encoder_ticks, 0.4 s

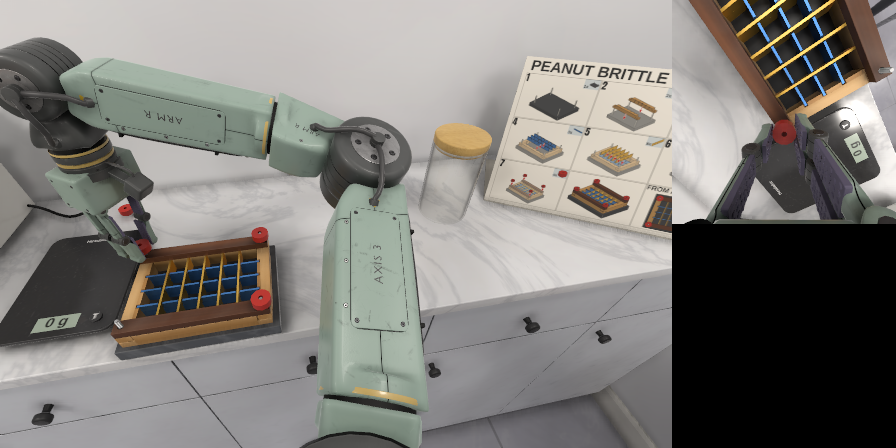R joints 1 105 -73 98 -72 104 -156, 536 375 89, -1 0 -100, -98 22 1, 25. Torso joints 614. Base. Head 9 43. Camera 238 12 449, 73 11 -68, 15 -99 0
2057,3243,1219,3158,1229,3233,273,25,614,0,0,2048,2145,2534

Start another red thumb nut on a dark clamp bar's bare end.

2061,3250,1208,3165,1230,3221,365,0,614,0,0,2048,2145,2534
